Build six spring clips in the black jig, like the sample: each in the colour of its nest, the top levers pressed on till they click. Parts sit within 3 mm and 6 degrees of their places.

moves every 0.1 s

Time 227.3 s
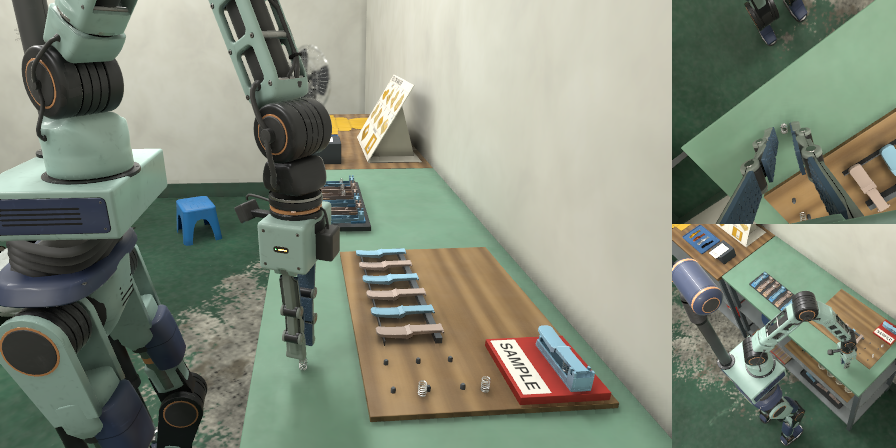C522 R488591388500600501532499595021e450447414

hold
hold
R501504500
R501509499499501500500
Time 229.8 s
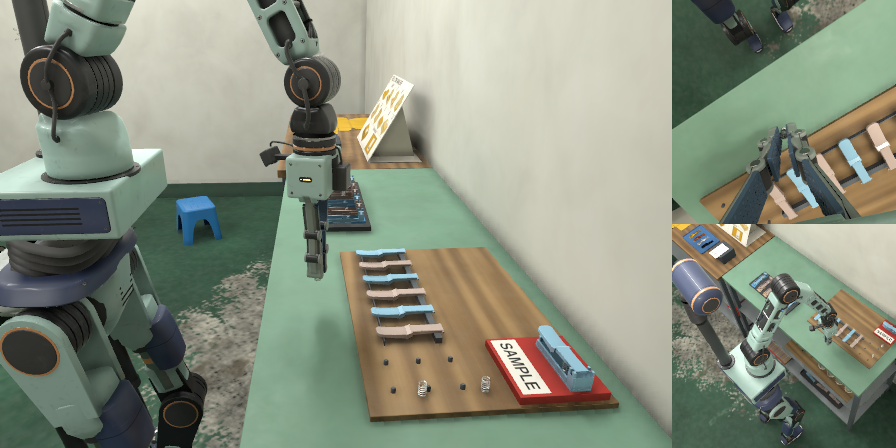C522 R493581428500600499524501597010e447438437

R505500553500496500500
R505500553500496500500
R506500553501496500500
R506500552501496500500
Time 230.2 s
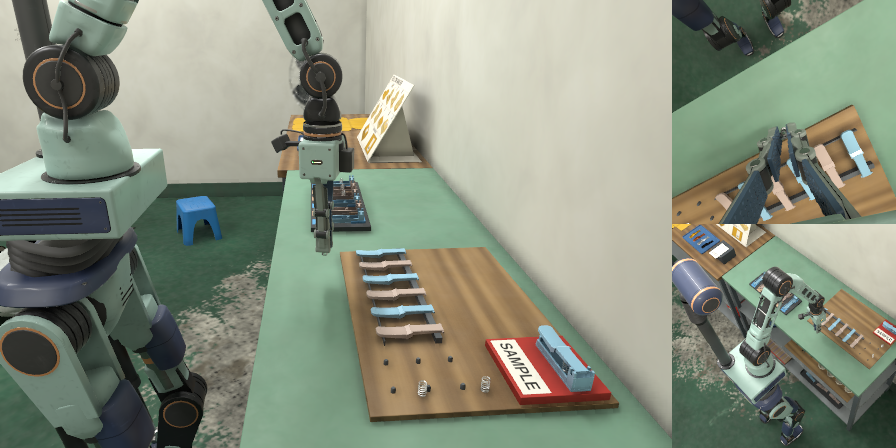C522 R495581451500600499518501598010e447438449

R506501553501495500500
R506501554501495500500
R506500554500496500500
R506500553500496500500
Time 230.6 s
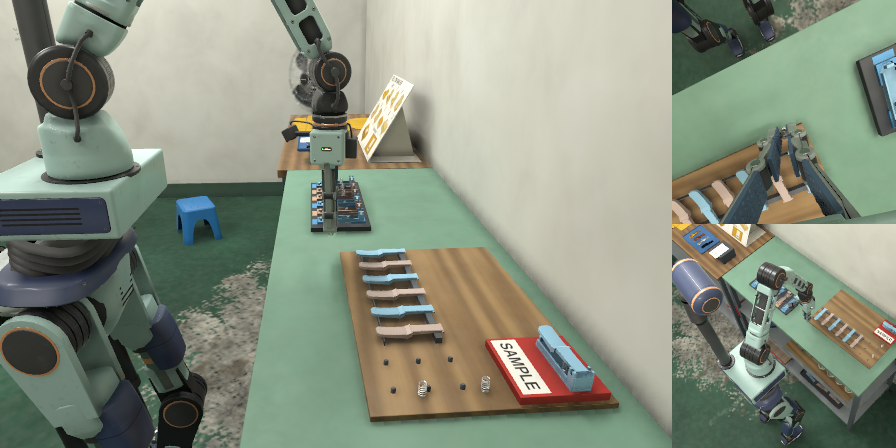C522 R497582471500600499512501599010e448440461

R506500554501496500500
R506500553501496500500
R506500553501496500500
R506500553501496499500
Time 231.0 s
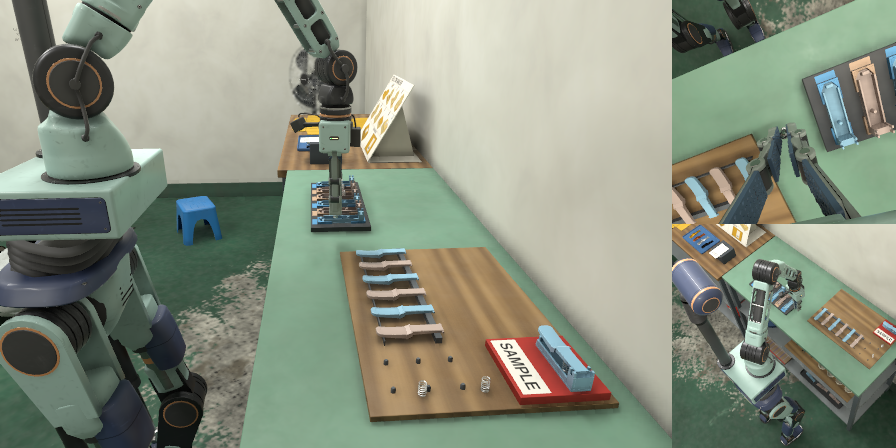C522 R499582498500600499505501600010e449444472

R506500554500496499500
R506500553500496500500
R506501553501496500500
R506501553501496500500
